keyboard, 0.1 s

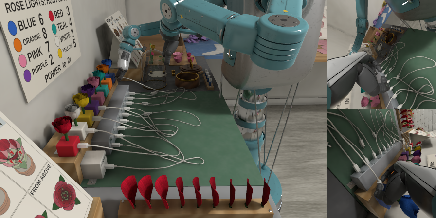R -227 410 1072, -45 87 18, 1 21 -98, 2, tips 19 34 107, 18 57 108, 6 45 63. L 1 255 792, -25 97 1, -2 0 -100, 9, tips 18 -30 106, 18 -64 108, 7 -44 74. Base. Camera 512, -1 48 88, 100 3 0

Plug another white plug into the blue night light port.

R> a4 w1 x2
